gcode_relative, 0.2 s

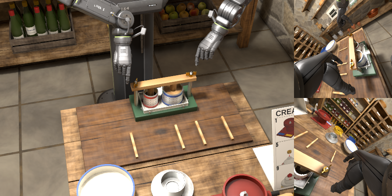R 442 -116 217, 0 -1 -100, 98 -19 0, 48, tips 13 -2 104, 13 81 105, 5 36 62, -8 34 56, -18 33 50. L 435 190 230, 0 0 -100, -49 87 0, 49, tips 13 3 105, 13 -82 105, 6 -36 62, -8 -34 55, -18 -33 50. Base. Camera 1569 -291 1258, -68 15 -72, 22 98 0

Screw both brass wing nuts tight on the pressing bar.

T1 G91 G1 X-7.4 Y-37.1 Z19.3 A0.0 B-0.1 C4.7 S48.3
T2 G91 G1 X-6.8 Y33.3 Z16.1 A0.3 B0.3 C10.7 S47.7
T2 M100 (index) -0.3 0.9 0.4
